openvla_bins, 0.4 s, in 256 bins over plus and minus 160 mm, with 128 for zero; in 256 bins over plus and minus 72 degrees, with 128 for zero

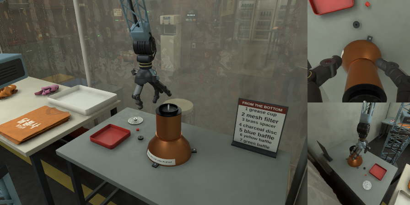R -30 -2 1074, 4 91 42, 74 -31 59, 69, tips 0 -47 176, 30 125 157, 0 45 178, -30 124 157. Camera 693, -3 -91 -42

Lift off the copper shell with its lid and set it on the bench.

175 109 78 129 140 133 117 128 128 128 128 128 128 128 128 128 128 128 128
